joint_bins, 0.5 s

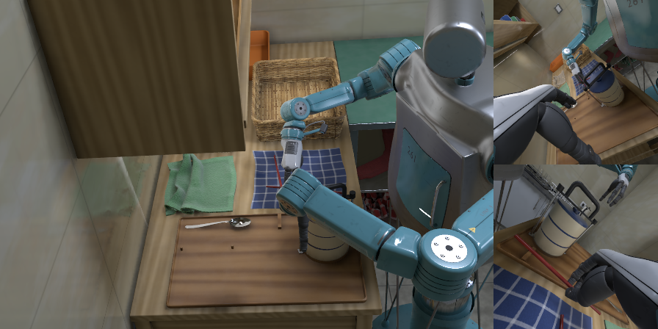R joints -19 47 14 118 85 -62 -54, 337 -301 70, 10 17 -98, 53 83 20, 3, tips 15 37 124, 21 55 125, 4 55 125. L joints 96 30 -84 91 114 -68 -42, 460 37 273, 0 0 -100, 17 98 0, 96, tips 15 12 123, 21 -104 125, 4 -106 125. Torso joints 336. Base. Camera 805 916 1221, -21 -75 -63, -94 32 -7

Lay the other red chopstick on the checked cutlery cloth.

89 114 171 144 102 141 170 1 128 128 128 128 128 128 128 128 128 128 128 128 128 128 128 128 255 128 128 128 128 128 128 128 128 128 128 128 128 128
